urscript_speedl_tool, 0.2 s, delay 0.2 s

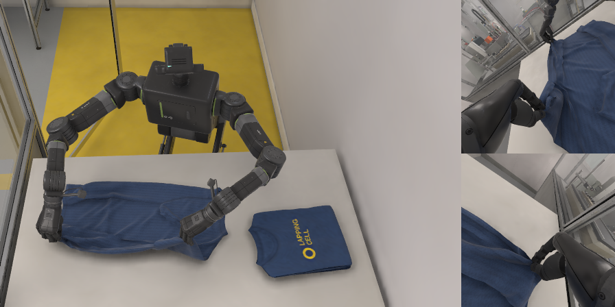R -504 1607 935, 0 100 -2, -14 -2 -99, 0, tips 16 36 125, 20 51 126, 9 51 127, -13 47 122, -28 48 109. L -30 1515 909, -9 100 -3, 94 9 32, 0, tips 14 -36 125, 21 -49 125, 6 -49 126, -12 -47 122, -27 -49 109. Base. Camera 2465, 6 76 65, 100 -8 0

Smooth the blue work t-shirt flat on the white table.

speedl(in_tool([-0.004, 0.035, 0.026, 0.00, 0.01, -0.06]), a=5) # right
rq_move(255) # right
set_thumb([0.000, 0.000, 0.000]) # right
set_index([0.000, 0.000, 0.000]) # right
set_middle([0.000, 0.000, 0.000]) # right
set_ring([0.000, 0.000, 0.000]) # right
set_little([0.000, 0.000, 0.000]) # right
speedl(in_tool([-0.011, 0.003, 0.001, 0.00, -0.01, -0.03]), a=5) # left
rq_move(255) # left
set_thumb([0.000, 0.000, 0.000]) # left
set_index([0.000, 0.000, 0.000]) # left
set_middle([0.000, 0.000, 0.000]) # left
set_ring([0.000, 0.000, 0.000]) # left
set_little([0.000, 0.000, 0.000]) # left
set_base([0.000, 0.000, 0.00])
